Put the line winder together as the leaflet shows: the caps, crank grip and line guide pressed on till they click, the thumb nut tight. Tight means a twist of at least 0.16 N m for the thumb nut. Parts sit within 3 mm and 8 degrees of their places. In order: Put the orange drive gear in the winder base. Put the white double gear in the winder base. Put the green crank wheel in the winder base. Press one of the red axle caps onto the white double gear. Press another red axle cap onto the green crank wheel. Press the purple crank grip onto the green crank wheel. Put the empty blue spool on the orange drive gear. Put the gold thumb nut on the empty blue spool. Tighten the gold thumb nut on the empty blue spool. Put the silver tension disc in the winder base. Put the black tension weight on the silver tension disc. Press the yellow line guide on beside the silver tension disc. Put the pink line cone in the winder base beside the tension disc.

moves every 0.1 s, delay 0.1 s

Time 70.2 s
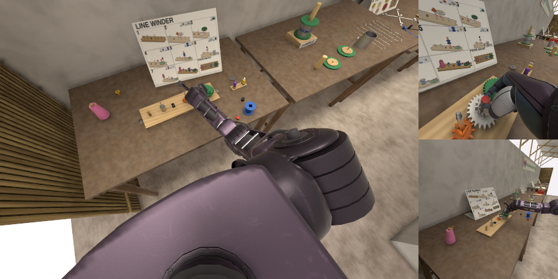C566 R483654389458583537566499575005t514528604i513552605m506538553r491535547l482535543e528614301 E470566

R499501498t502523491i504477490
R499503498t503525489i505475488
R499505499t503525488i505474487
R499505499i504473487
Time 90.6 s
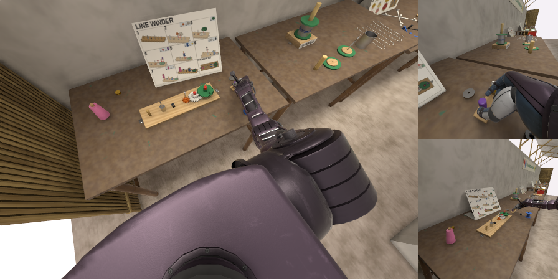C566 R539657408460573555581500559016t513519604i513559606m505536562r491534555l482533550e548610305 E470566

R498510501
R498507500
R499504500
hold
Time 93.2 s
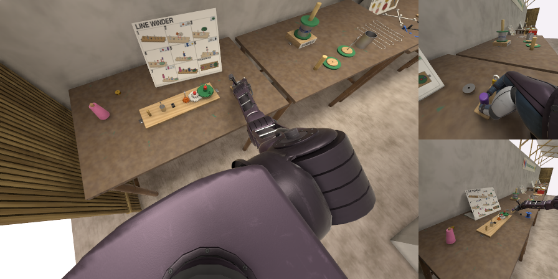C566 R539661409460574555581500559005t513526604i513550605m505537557r492534551l482534546e545609307 E470566

R500498499
R500493499
R499487499m500500498r500501498l500501498e509500497
R496480497e511502495
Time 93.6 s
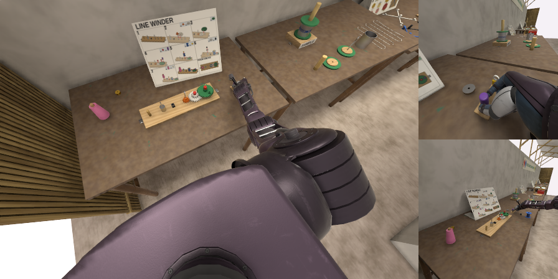C566 R539660409460574555581500559006t513525604i513550605m505537555r492534550l482534544e546609307 E470566

R492476495e510503492
R484473490e505506489
R475472487m500501499r500501499e500508488
R465475482e493510487
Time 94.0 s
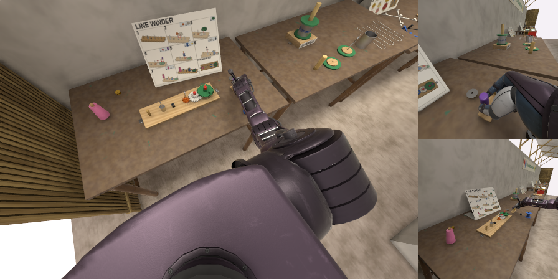C566 R536652408460574555581500559005t513525604i513550605m505537553r492535548l482535543e549611304 E470566

R458479479e487511487
R455487477
R455495478
R459501480
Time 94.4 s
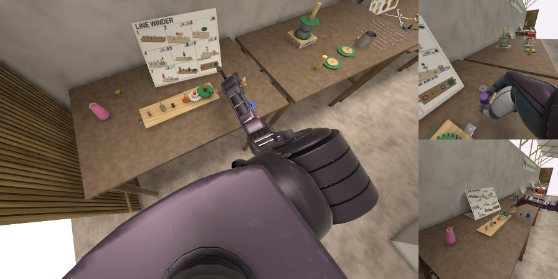C566 R522644400460574555581500559006t513525604i513550605m505538552r492536547l482535543e545615299 E470566

R464504482
R470505484
R475506486
R482507490
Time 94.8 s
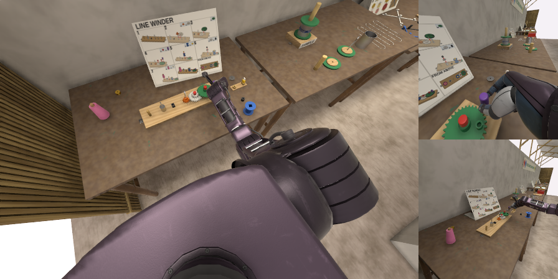C566 R508645394460574555581500559006t513525604i513550605m505538552r492536547l482535543e536618294 E470566

R489508494
R495506497
R498503499
hold
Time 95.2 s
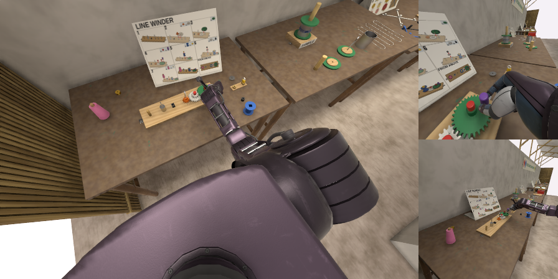C566 R503648391460574555581500559006t513525604i513550605m505538552r492536547l482535543e533619292 E470566

hold
hold
R500500500
R501502501500500502500
R501504501
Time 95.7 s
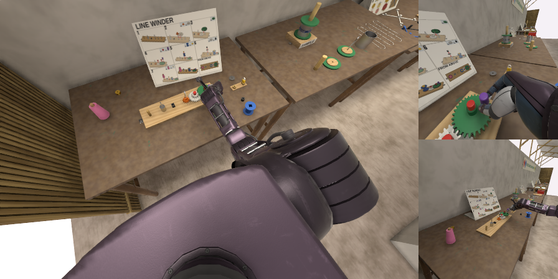C566 R503648391460573555581500559006t513525604i513550605m505538552r492536547l482535543e533619293 E470566

R500505500500500502500e504499502
R500506499
R500506499
R500506499
